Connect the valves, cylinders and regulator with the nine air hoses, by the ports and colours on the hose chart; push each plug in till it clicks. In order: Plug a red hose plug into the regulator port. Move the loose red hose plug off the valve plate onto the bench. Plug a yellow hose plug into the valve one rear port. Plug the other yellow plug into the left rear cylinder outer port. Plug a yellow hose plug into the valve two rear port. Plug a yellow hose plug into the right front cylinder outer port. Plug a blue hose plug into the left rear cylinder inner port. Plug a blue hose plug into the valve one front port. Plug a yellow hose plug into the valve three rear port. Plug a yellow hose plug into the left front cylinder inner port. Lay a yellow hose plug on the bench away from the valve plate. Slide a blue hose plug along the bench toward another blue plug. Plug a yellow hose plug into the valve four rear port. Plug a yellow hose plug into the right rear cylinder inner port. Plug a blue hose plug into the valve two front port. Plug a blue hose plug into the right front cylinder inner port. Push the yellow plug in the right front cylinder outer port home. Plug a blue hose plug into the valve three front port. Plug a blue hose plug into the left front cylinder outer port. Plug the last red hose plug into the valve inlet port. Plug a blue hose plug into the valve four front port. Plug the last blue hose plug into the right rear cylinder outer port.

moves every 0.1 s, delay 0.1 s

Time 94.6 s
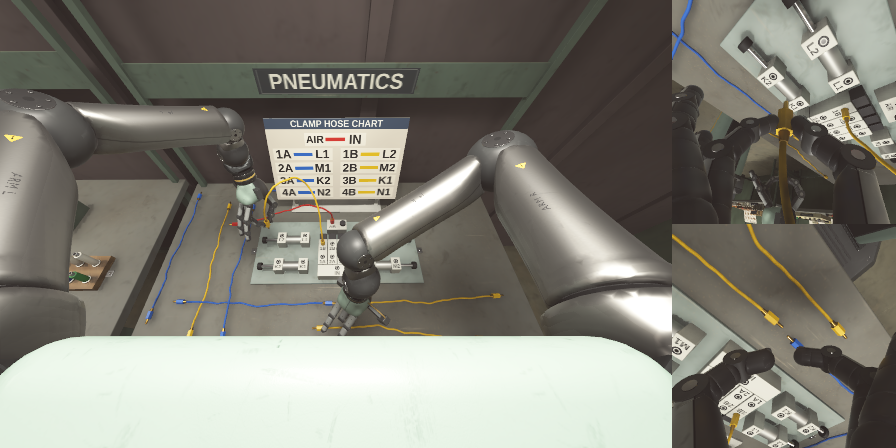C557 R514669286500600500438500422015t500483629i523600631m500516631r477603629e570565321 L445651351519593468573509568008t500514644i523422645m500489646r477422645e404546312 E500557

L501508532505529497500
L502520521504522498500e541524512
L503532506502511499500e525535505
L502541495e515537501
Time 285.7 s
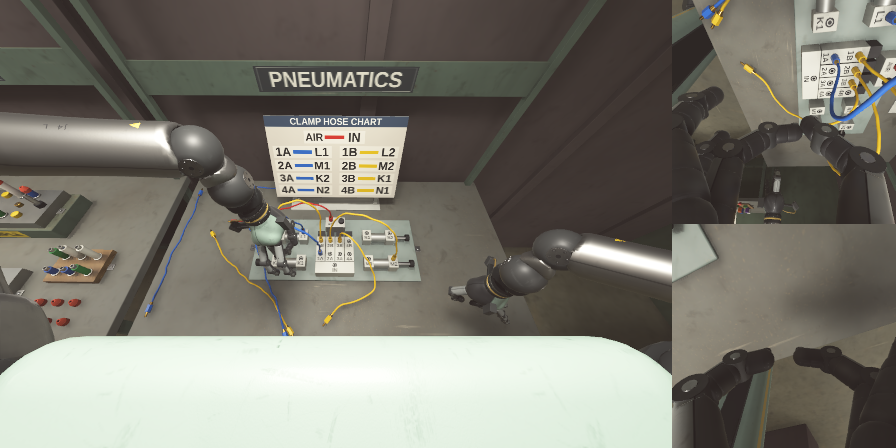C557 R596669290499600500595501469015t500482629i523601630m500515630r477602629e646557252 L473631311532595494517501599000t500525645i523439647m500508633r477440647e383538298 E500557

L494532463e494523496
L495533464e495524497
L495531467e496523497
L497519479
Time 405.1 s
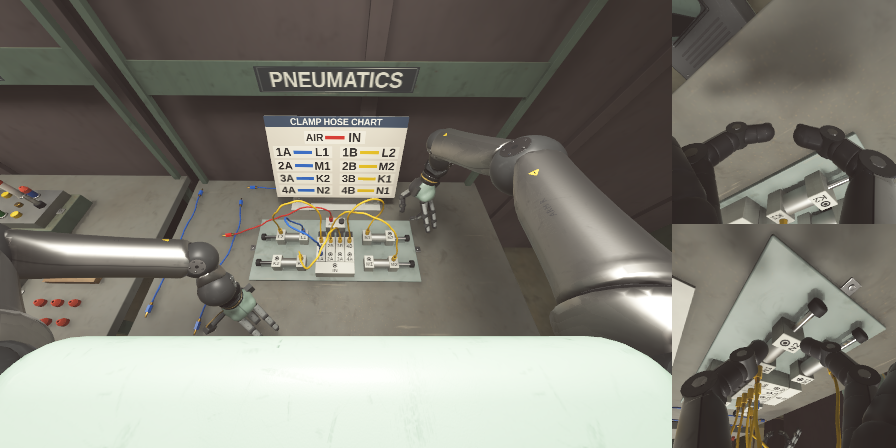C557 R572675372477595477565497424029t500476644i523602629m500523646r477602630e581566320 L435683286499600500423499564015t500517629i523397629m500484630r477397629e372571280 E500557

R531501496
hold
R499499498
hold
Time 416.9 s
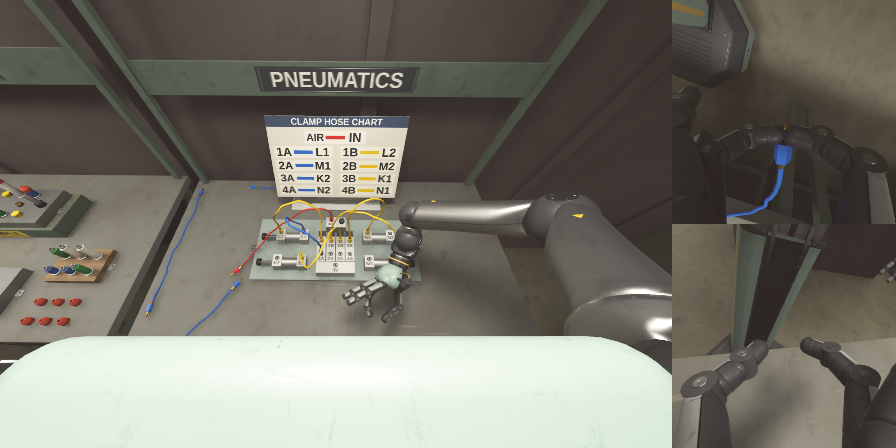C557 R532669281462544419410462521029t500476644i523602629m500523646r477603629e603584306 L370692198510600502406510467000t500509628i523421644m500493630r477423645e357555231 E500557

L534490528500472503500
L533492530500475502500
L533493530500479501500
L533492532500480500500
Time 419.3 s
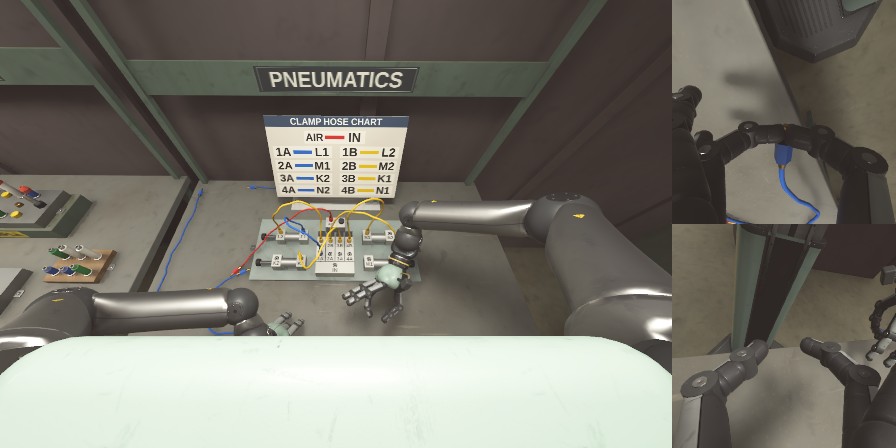C557 R532669280462544419410462521029t500476644i523602629m500523646r477603629e602584305 L461691265503600506456507411000t500509628i523421644m500493630r477423645e383605266 E500557

hold
hold
hold
L521499502500513500500e524509522
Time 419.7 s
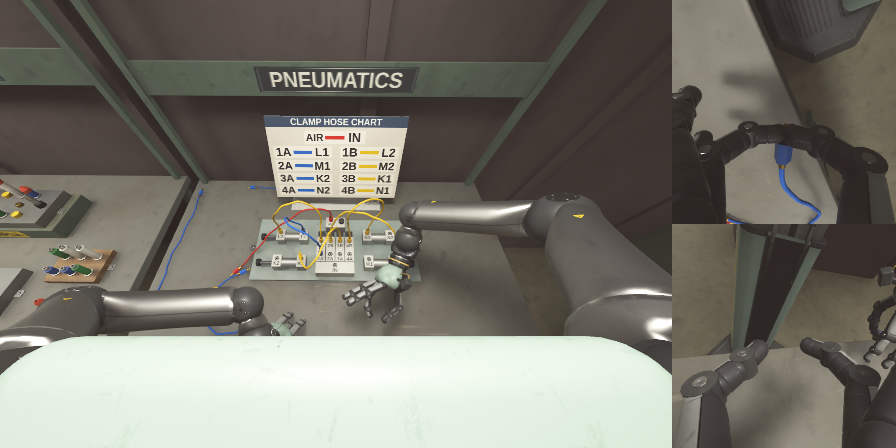C557 R532669280462544419410462521029t500476644i523602629m500523646r477603629e603584305 L462691265503600506456506411000t500509628i523421644m500493630r477423645e386607268 E500557

L542499504500526500500e550512548
L548499505500532501500e562505560
L542499505501532502500e561493557
L531498503502531502500e554484550
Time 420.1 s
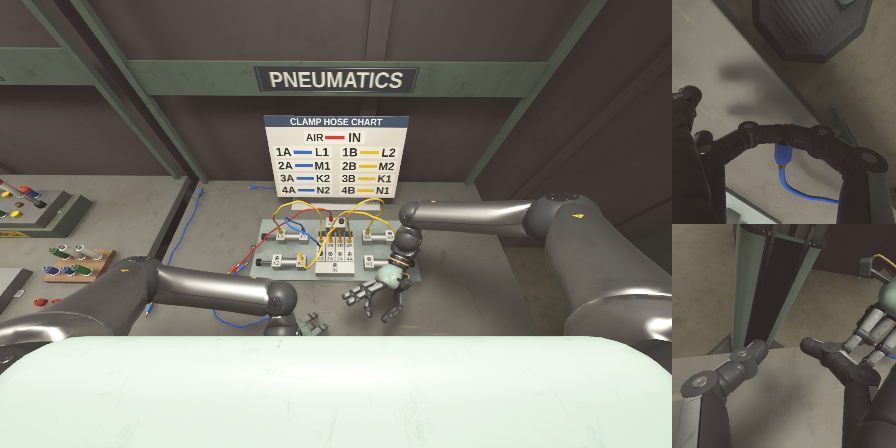C557 R532669280462544419410462521029t500476644i523602629m500523646r477603629e602584305 L478691267505600504426506433000t500509628i523421644m500493630r477423645e402609284 E500557

R496500498 L521496501503531502500e549476545
R482501497 L513495500504530502500e546471540
R467502497 L507495500504530503500e539474530
R460503497 L505495501504531504500e531483518
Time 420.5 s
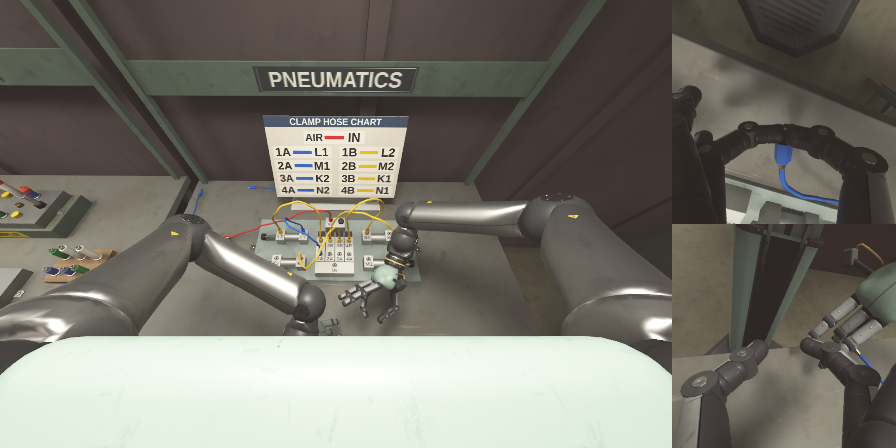C557 R524670280462544419410462521029t500476644i523602629m500523646r477603629e598586306 L487689268504600508402506479000t500509628i523421644m500493630r477423645e428598306 E500557

R459503497 L505495500504530504500e525490510
R459503497 L506495500504530504500i500501501m500527476e530486511
R460504497 L506495500504528504500e533481513
R461504497 L504496500503518503500e521487508
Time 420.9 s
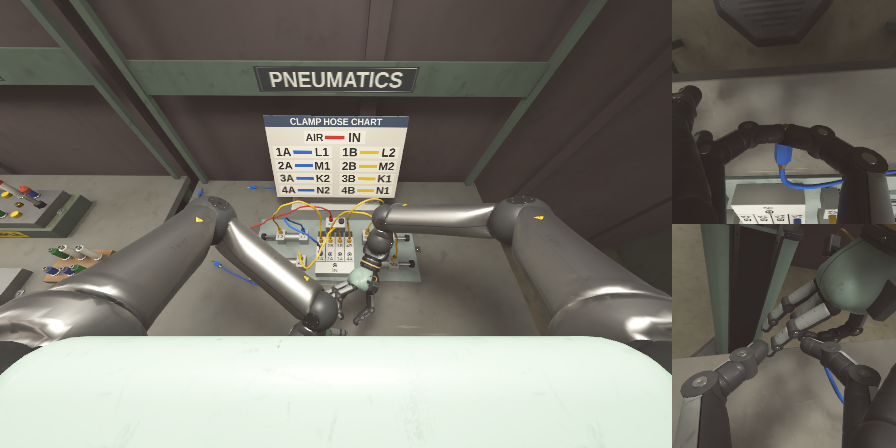C557 R509672279463544419410462521029t500476644i523602629m500523646r477603629e590590308 L489687268503599512402501519000t500509628i523421645m500493630r477423645e438594310 E500557

R463503497 Le506495502
R476501497
R491500498
hold
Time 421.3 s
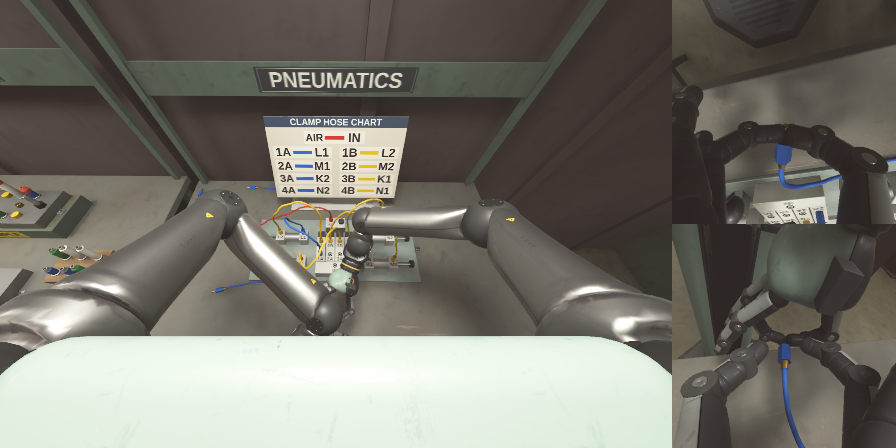C557 R497673278463544419410462521029t500476644i523602629m500523646r477603629e578594309 L490687268503599513404499529000t500509628i523422645m500493630r477423645e444591312 E500557

hold
hold
hold
R500499500
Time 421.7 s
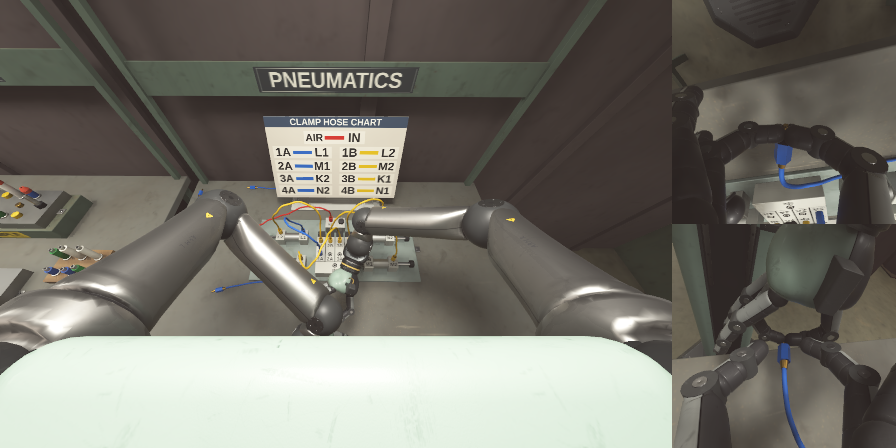C557 R497673278462544419410462521029t500476644i523602629m500523646r477603629e578594309 L490687268503599513404499528000t500509628i523422645m500493630r477423645e444591312 E500557

R500500500
R500500500
hold
hold
R496507497495502488500
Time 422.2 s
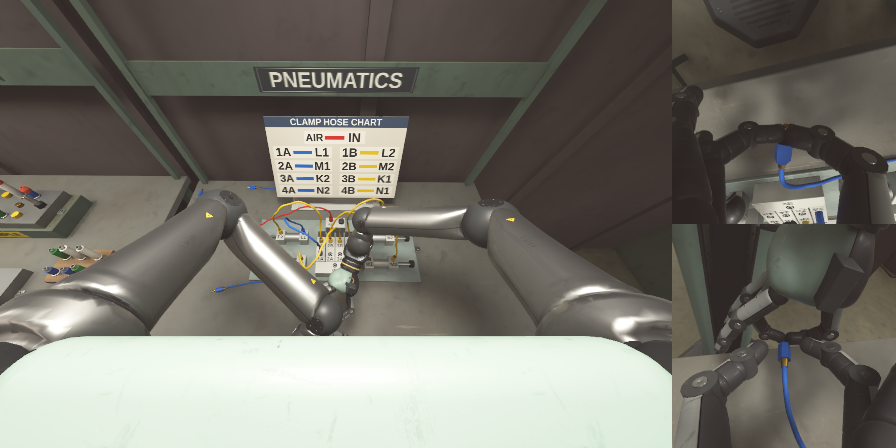C557 R497673278462544419410462521029t500476644i523602629m500523646r477603629e578594309 L490687268503599513404499528000t500509628i523422645m500493630r477423645e444591312 E500557

R492514496491504476500
R489517495490505472500e455502506
R489517495490505471500e451497505
R490517496491505471500e447498501
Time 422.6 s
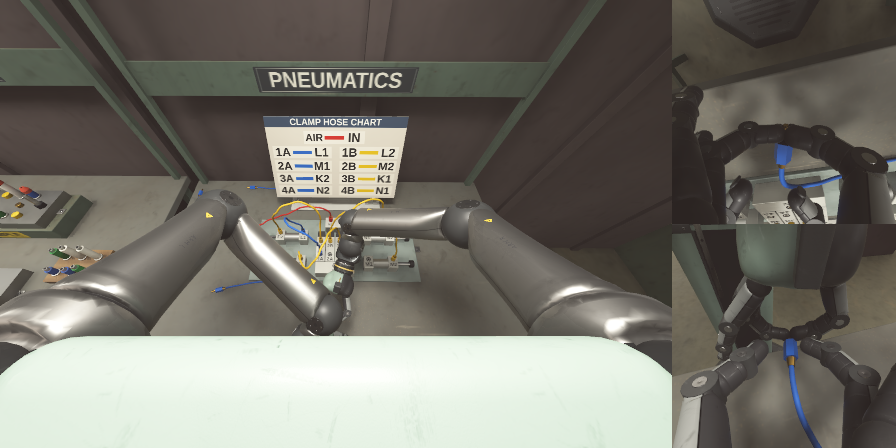C557 R495678277471545416404491528029t500476644i523602629m500523646r477603629e566595310 L490687268503599513404499528000t500509628i523422645m500493630r477423645e444591312 E500557

R491517496493504472500e446497497
R495510497496503483500
hold
hold
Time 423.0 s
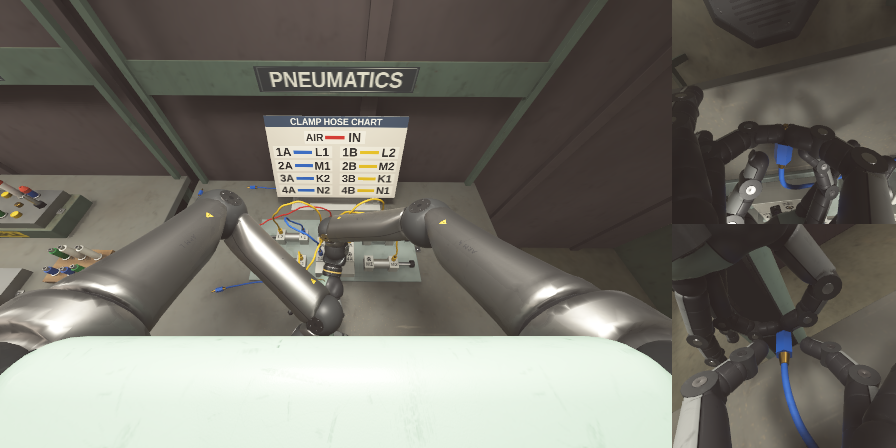C557 R492685276482544412410529533029t500476644i523602629m500523646r477603629e547594310 L490687268503599513404499528000t500509628i523422645m500493630r477423645e445591312 E500557

hold
hold
hold
Rt500502500m500498500
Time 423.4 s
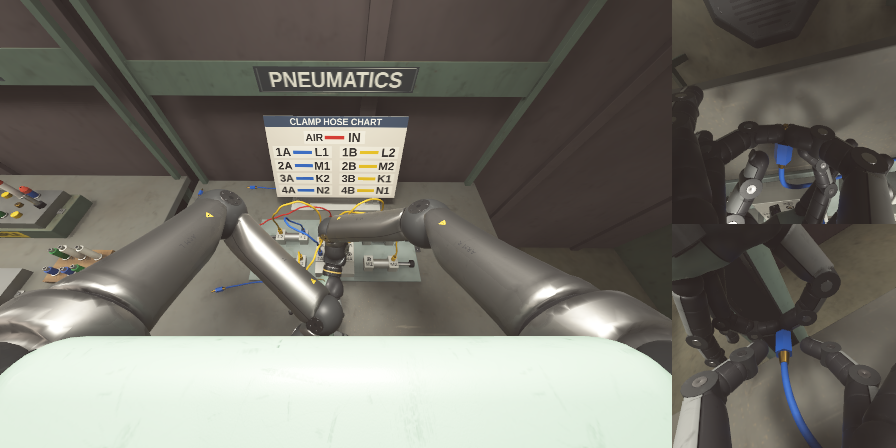C557 R492685276482544412410529533029t500476644i523602629m500523646r477603629e547595310 L490687268503599513404499528000t500509628i523422645m500493630r477423645e444591312 E500557

Rt500506500m500494500
R500499499t500509500m500491500
Rt500505500m500495500
Rt500508498i500498502m500488496r500498502
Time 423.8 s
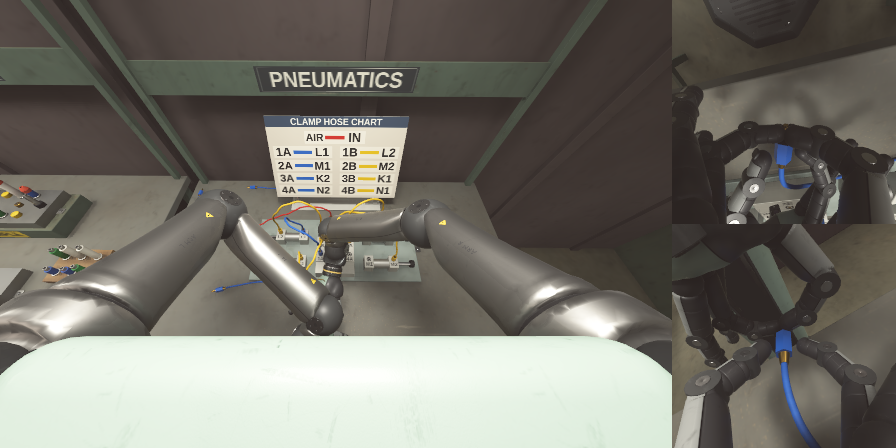C557 R492685276482544412410529533020t500480645i523602629m500518646r477603629e547595310 L490687268503599513404499528000t500509628i523422645m500493630r477423645e444591312 E500557

Rt500500501i500501500m500500501r500500499
Rt500499501
Rt500511495i500497502m500484493r500499501
Rt500525488i500495504m500465479r500498502
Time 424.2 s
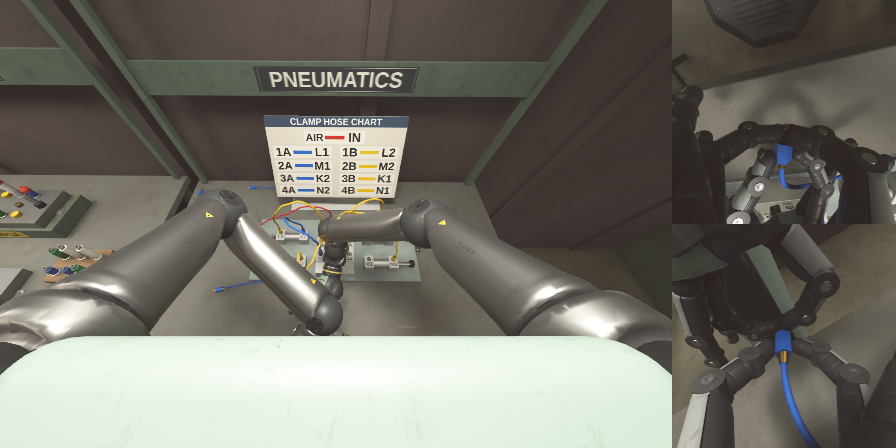C557 R491685276482544412410529533014t500483645i523603629m500515647r477600631e547594310 L490687268503599513404499528000t500509628i523422645m500493630r477423645e444591312 E500557

Rt500532481i500494505m500457468r500495504
Ri500495504m500458470r500493505
Ri500496503r500493505
Rt500529483i500497502r500493505
